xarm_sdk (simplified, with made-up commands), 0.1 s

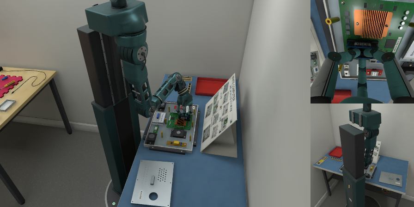R 131 316 52, -2 3 -100, -100 -6 2, 11, tips 0 -14 152, 11 6 152, -13 7 152. Base. Camera 811 -628 1043, -55 56 -62, 74 67 -5
arm.set_servo_cartesian([130.8, 316.3, 52.3, 179.1, 1.6, -86.5])
arm.set_gripper_position(63)
arm.move_thumb(0.0, -14.0, 152.3)
arm.move_index(11.1, 6.4, 152.2)
arm.move_middle(-12.7, 7.3, 152.5)
base.move(0.0, 0.0, 0.0)

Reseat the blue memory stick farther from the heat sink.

arm.set_servo_cartesian([130.8, 316.4, 54.2, 179.1, 1.6, -86.4])
arm.set_gripper_position(90)
arm.move_thumb(0.0, -16.0, 152.3)
arm.move_index(13.1, 7.4, 152.2)
arm.move_middle(-13.6, 7.5, 152.7)
base.move(-0.2, 0.0, 0.0)
